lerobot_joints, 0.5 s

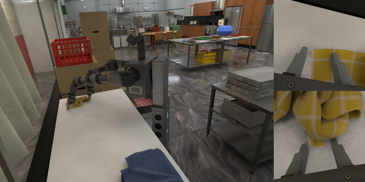R joints 87 -9 -111 44 -62 6 120, 663 12 820, 20 10 -97, 46 -89 0, 44. L joints 86 -5 -135 25 -59 13 -6, 757 227 821, 32 28 -91, 66 -76 0, 46. Torso joints 704. Base. Camera -460 1329 1604, 36 -84 -40, -93 -37 -5
{"right_j1.pos": 86.7, "right_j2.pos": -9.0, "right_j3.pos": -110.7, "right_j4.pos": 44.4, "right_j5.pos": -61.8, "right_j6.pos": 5.6, "right_j7.pos": 120.3, "right_grip.pos": 40, "left_j1.pos": 85.7, "left_j2.pos": -4.8, "left_j3.pos": -135.5, "left_j4.pos": 25.5, "left_j5.pos": -59.0, "left_j6.pos": 12.6, "left_j7.pos": -6.0, "left_grip.pos": 42, "t1.pos": 704.1, "forward.pos": 0.0, "left.pos": 0.0, "turn_left.pos": 0.0}

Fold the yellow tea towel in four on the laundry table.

{"right_j1.pos": 85.8, "right_j2.pos": -9.8, "right_j3.pos": -111.3, "right_j4.pos": 42.3, "right_j5.pos": -61.1, "right_j6.pos": 6.0, "right_j7.pos": 119.5, "right_grip.pos": 40, "left_j1.pos": 83.9, "left_j2.pos": -6.3, "left_j3.pos": -138.2, "left_j4.pos": 21.3, "left_j5.pos": -57.9, "left_j6.pos": 15.4, "left_j7.pos": -6.3, "left_grip.pos": 42, "t1.pos": 704.0, "forward.pos": 0.1, "left.pos": 0.0, "turn_left.pos": 0.0}
